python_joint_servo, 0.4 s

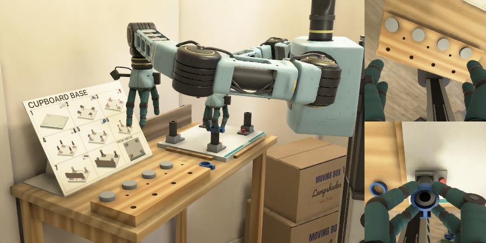R joints 84 75 -93 130 -98 84 -14, 369 -260 76, 2 0 -100, -34 -94 -1, 17, tips 20 -16 130, 19 17 130, -19 16 130, -19 -16 131. L joints 97 31 -85 86 -84 100 -35, 513 122 208, 0 0 -100, 0 -100 0, 112, tips 19 66 131, 19 -66 131, -19 -66 131, -19 66 131. Torso joints 736. Base. Camera 147 1212 512, 22 -94 -27, -97 -23 0
right.servo_j([1.473, 1.305, -1.628, 2.272, -1.706, 1.460, -0.251])
right.gripper.move(0.017)
right.move_thumb(0.020, -0.016, 0.130)
right.move_index(0.019, 0.017, 0.130)
right.move_middle(-0.019, 0.016, 0.130)
right.move_ring(-0.019, -0.016, 0.131)
left.servo_j([1.698, 0.541, -1.476, 1.494, -1.475, 1.738, -0.605])
left.gripper.move(0.112)
left.move_thumb(0.019, 0.066, 0.131)
left.move_index(0.019, -0.066, 0.131)
left.move_middle(-0.019, -0.066, 0.131)
left.move_ring(-0.019, 0.066, 0.131)
torso.move(0.736)
base.move(0.000, 0.000, 0.000)

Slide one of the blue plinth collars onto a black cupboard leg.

right.servo_j([1.413, 1.289, -1.665, 2.248, -1.778, 1.397, -0.246])
right.gripper.move(0.001)
right.move_thumb(0.019, -0.004, 0.125)
right.move_index(0.021, -0.005, 0.120)
right.move_middle(-0.017, -0.004, 0.121)
right.move_ring(-0.017, 0.007, 0.120)
